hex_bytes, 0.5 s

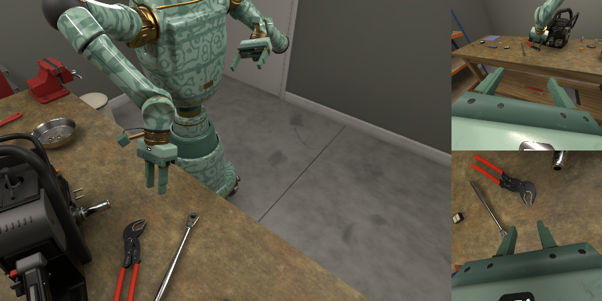R -194 567 482, -10 89 -45, -76 23 61, 42. L 64 435 904, -36 27 -89, -86 27 43, 91. Camera 1537, -1 68 74, 100 2 0

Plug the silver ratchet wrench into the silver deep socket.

79A2F19FA7F49852BF9DC7367FA90E8CD8D5836333
